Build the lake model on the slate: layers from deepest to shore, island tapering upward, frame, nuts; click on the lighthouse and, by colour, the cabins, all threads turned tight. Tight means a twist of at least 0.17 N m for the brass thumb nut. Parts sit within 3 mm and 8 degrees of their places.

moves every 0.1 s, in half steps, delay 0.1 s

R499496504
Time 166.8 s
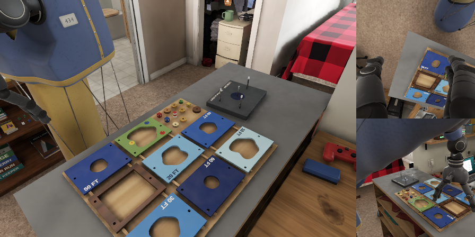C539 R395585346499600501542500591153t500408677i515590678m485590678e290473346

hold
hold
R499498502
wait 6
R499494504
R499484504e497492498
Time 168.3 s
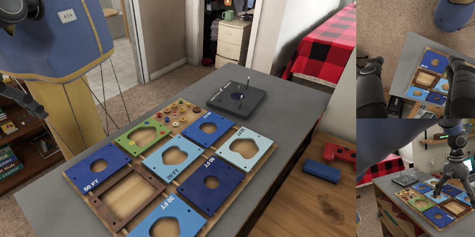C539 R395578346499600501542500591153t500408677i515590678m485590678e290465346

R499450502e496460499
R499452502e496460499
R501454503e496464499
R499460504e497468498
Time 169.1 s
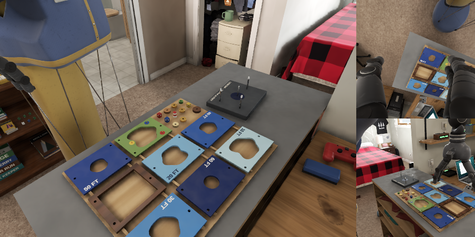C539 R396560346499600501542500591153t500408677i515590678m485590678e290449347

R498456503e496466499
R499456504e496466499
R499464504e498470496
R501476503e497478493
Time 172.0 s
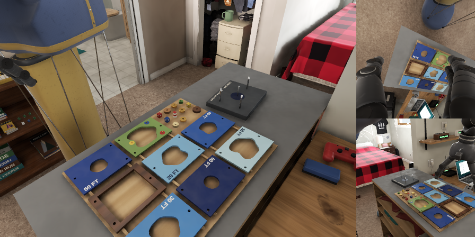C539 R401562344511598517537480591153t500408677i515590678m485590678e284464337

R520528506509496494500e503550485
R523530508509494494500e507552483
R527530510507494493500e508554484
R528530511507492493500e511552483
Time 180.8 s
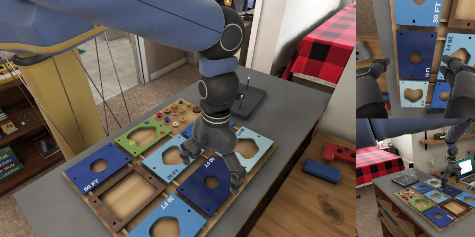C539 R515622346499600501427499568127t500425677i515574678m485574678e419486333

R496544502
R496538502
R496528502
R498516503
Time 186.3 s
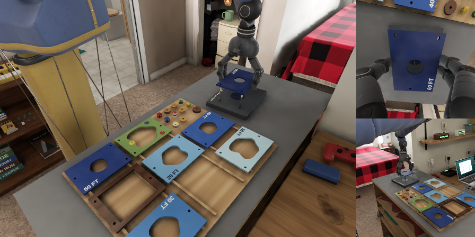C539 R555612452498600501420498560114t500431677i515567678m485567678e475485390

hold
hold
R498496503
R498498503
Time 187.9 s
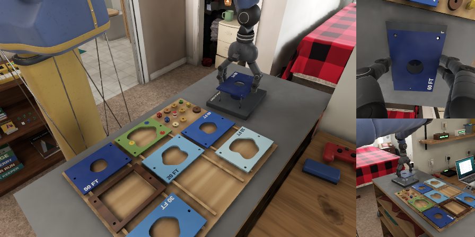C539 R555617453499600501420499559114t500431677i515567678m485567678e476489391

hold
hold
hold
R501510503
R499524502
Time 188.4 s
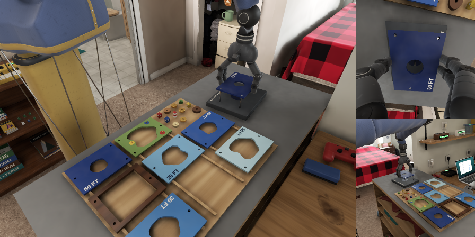C539 R555617453499600501420499559114t500431677i515567678m485567678e476489391

R498534503
R499538502
R498536503e507522512
R498528503498500499500t500525500i500480501m500480501e507518512
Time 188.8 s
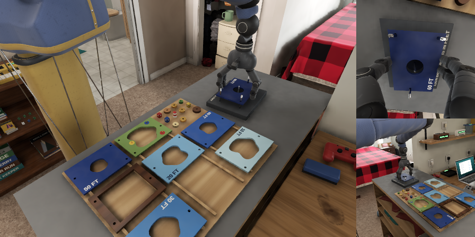C539 R555626453499600501420498559114t500431677i515567678m485567678e476494391

R499512502t500509501i500493501m500493501
R499502502t500499500i500501500m500501500
Rt500498500i500502500m500502500
Rt500497500i500503500m500503500
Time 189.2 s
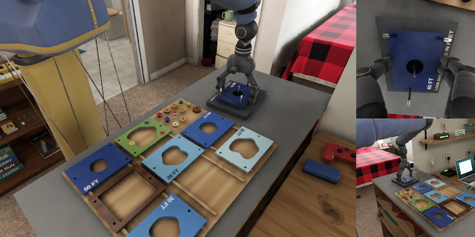C539 R555629453499600501420499559118t500428677i515569678m485569678e477496392

Rt500497500i500504500m500504500
Rt500495500i500505500m500505500
Rt500497500
hold
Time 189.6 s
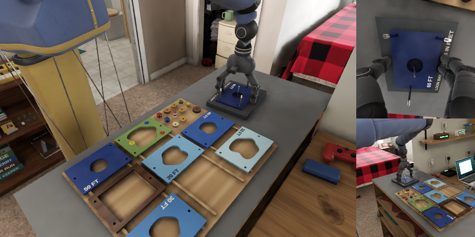C539 R555629453499600501420499559128t500424677i515574678m485574678e477496392

hold
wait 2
R499482502
R498462503
R498436503
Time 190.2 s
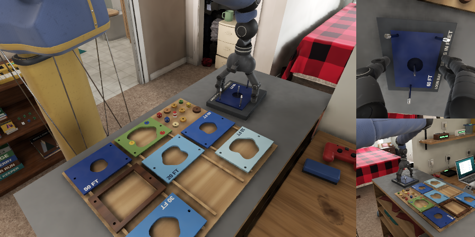C539 R555625453500600501420499559128t500423677i515574678m485574678e476493392

R494418501500502500500
R481420490499514502500
R462436478501528503500e473466458
R441462459502546501500
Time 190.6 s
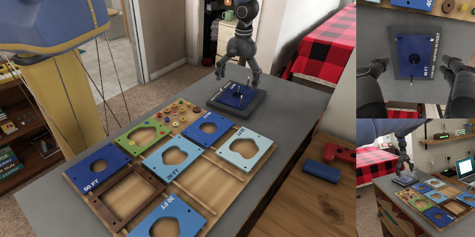C539 R552611451500600500424499565128t500423677i515574678m485574678e474486388

R424486448500558500500
R414498441501564503500e448504423
R413498443501566503500e445482431
R413498443501566503500e440494427
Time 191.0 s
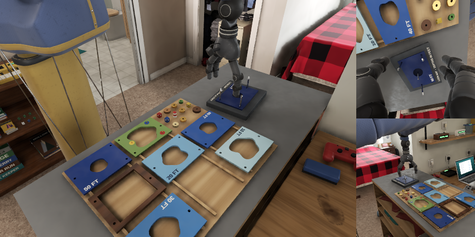C539 R533607437501600501466499594128t500423677i515574678m485574678e459482367

R411500442501566503500e431510419
R412498440501566503500
R412498440501566503500
R416498442500566500500e426498435
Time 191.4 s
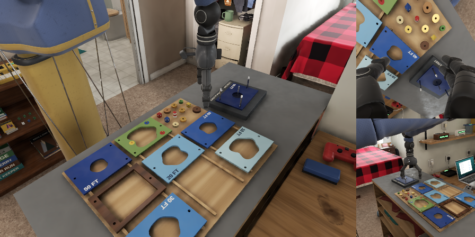C539 R514607424501600501516499599128t500423677i515574678m485574678e443485350

R413498443499566502500e428474446
R415496444501566503500e424488445
R415498444501566503500e415510440
R412500440501566503500e410516441
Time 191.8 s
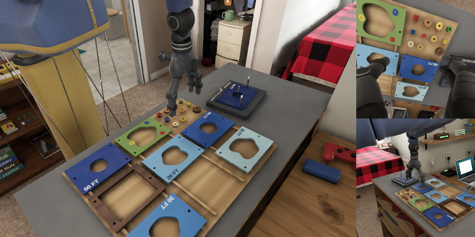C539 R497607412501600501558499582128t500423677i515574678m485574678e430481340

R414498441501566503500e404516442
R414498441500566500500e399516446
R413498443499566502500e397514449
R413496443501566503500e398512459
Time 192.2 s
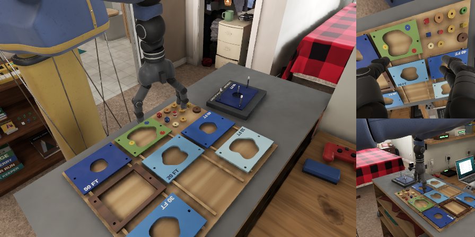C539 R478608399502600501590498543128t500423677i515574678m485574678e409484328

R414496441499566502500e389514458
R414498441499566502500e387516464
R413498443499566502500e382516468
R413498443499566502500e377518472
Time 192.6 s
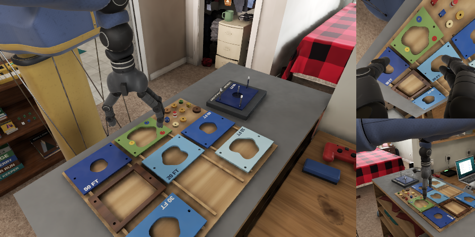C539 R459608385502600500600498493128t500423677i515574678m485574678e385487319

R414500441499566502500e376518478
R417514443499564502500e381526484
R423530450499558502500e396532491
R443554463499544502500e425532494
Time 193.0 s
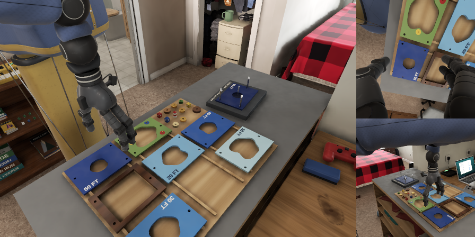C539 R440610372501600500584499446128t500423677i515574678m485574678e358491315

R464572479500526500500e462534499
R483560489500514500500e481530500
R494536498e488528500
R496518502e493524500
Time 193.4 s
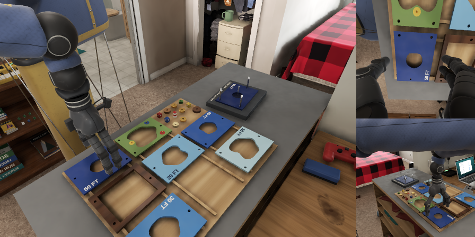C539 R433623368501600500573499431128t500423677i515574678m485574678e349498314

hold
hold
hold
hold
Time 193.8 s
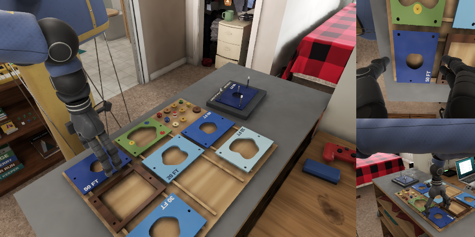C539 R433625367501600500573499432128t500423677i515574678m485574678e348500314

hold
R501496503
R501496503
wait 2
R496508507
R493520510
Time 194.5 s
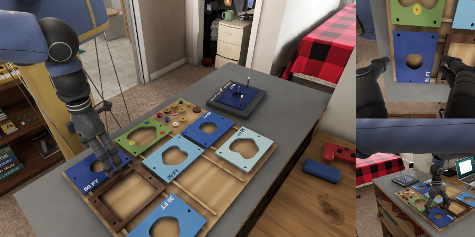C539 R433625368501600500573499432128t500423677i515574678m485574678e348500314

R495526508
R496528507500498500500
R497524505
R498518503
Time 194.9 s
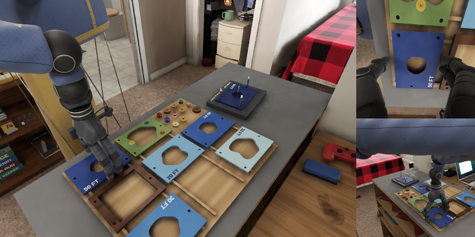C539 R432631369501600500574499432128t500423677i515574678m485574678e350503314

R499508504
hold
hold
R503498499t500506500i500496500m500496500
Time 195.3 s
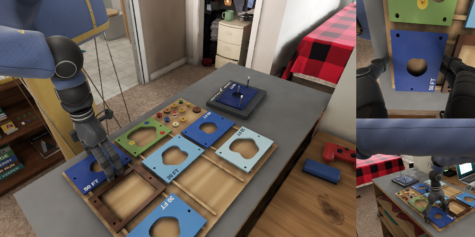C539 R432633369501600500574499432129t500423677i515574678m485575678e350504314

R504498498t500514500i500488500m500488500
R503498499i500488500m500488500
R502496501t500509501i500493501m500493501
R501484503t500520501i500485502m500485502
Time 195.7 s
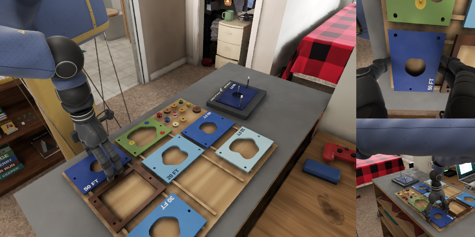C539 R433633368501600500574499432116t500430676i515568678m485568678e350504314

R501466503t500532500i500477502m500477502
R503438507500496500500i500477501e490474501
R508416513499490502500t500534498i500474500m500475500e496462499
R531412525499476502500
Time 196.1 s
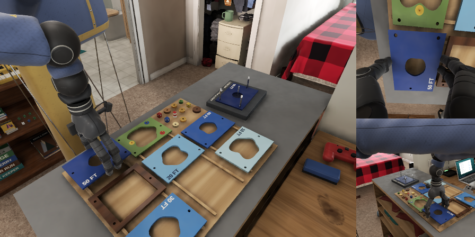C539 R433624369501600500575499434114t500431677i515568678m485568679e349501314

R553424540499462502500
R573452553499448502500
R583478559500438500500e609476512
R587490564500434500500
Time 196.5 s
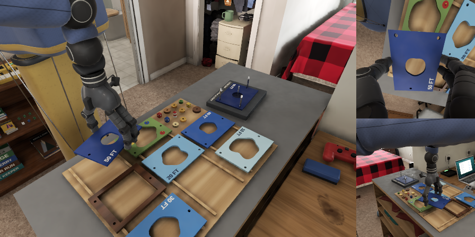C539 R446611377501600500592499462113t500432677i515568678m485568678e362494315

R584494565500432500500
R583498564500434500500
R583496564501436498500e600492530
R585496563499436497500e598488533
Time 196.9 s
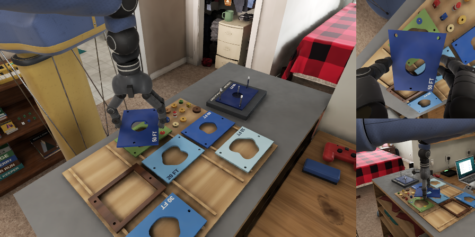C539 R468610392500600500598500519113t500432677i515568678m485568678e395489322

R584496562499436497500e595494538
R585496563500434500500e596494544
R584496562500434500500e590492545
R585496563501434498500e589490551
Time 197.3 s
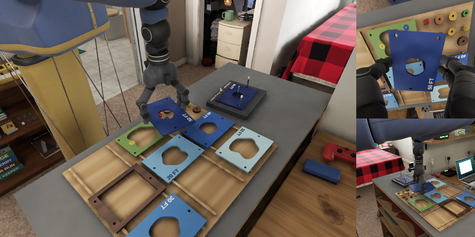C539 R485610404500600501581500559113t500432677i515568678m485568678e413488329

R583498564499436497500
R583496564499434497500
R585494563499434497500
R585496563501434498500e576492562
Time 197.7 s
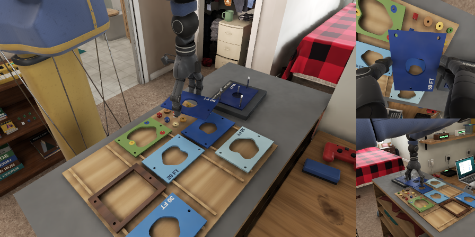C539 R506610419500600501536499593113t500432677i515568678m485568678e438485345

R584498562501436498500e575486568
R584496562499436497500
R585496563499434497500
R584496562499434497500
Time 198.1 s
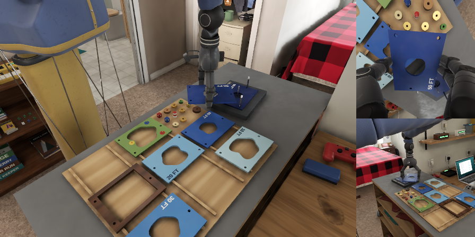C539 R523610431499600501493498600113t500432677i515568678m485568678e451482357

R582496561499434497500
R584496562499434497500e566486593
R583498564499436497500
R576500559499440497500
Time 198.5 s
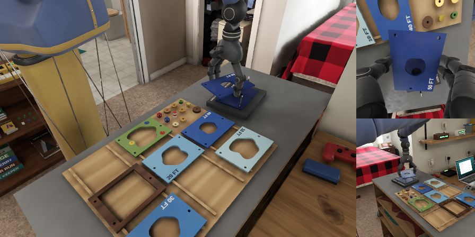C539 R542610444499600501445498583114t500432677i515568678m485568678e466479376

R567504551499446497500
R546512532499464497500
R522516517499482497500
R506510506
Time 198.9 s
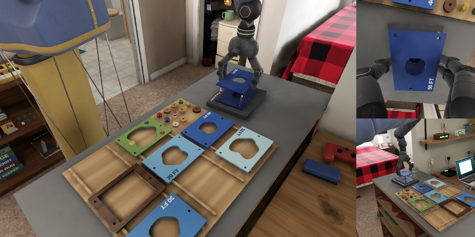C539 R555613453498600501420498560113t500432677i515568678m485568678e475479393

hold
R498498503
hold
hold
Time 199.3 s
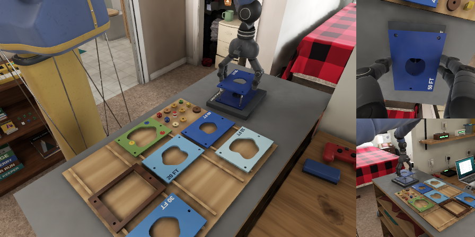C539 R555614453499600501419499559113t500432677i515568678m485568678e476480394

hold
R496498502
hold
hold
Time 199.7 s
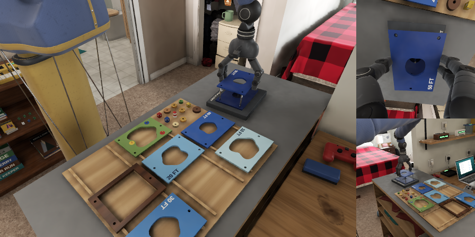C539 R555614453499600501419499559113t500432677i515568678m485568678e476480394

hold
R499500502
R500502500
R500504500
R499504502
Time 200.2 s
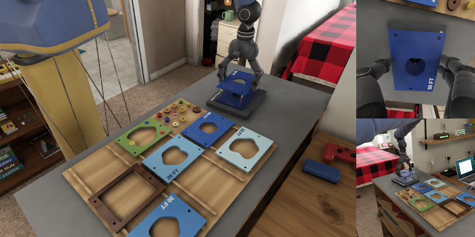C539 R555615453499600501419499559113t500432677i515568678m485568678e476481394

R498504503
R498502503
R498502503
R499504502
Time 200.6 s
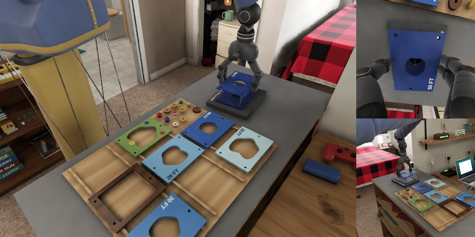C539 R555616453499600501419499559113t500432677i515568678m485568678e476482394

hold
hold
R498498503
hold
